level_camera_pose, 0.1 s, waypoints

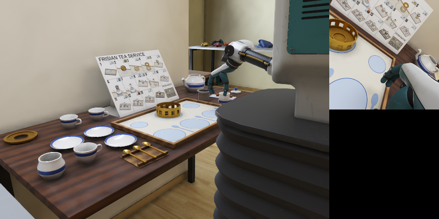R 239 297 1213, 0 100 0, -69 0 72, 55, tips 15 12 125, 23 82 125, 6 82 126, -10 40 66, -22 39 59. Base. Camera 396, -1 30 96, 100 2 0
R560574553500600500431500572055t500500500i500500500m500500500r500500500l500500500 B500500500

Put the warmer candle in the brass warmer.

R568574555500600500427500568055t500499500i500501500l501500500
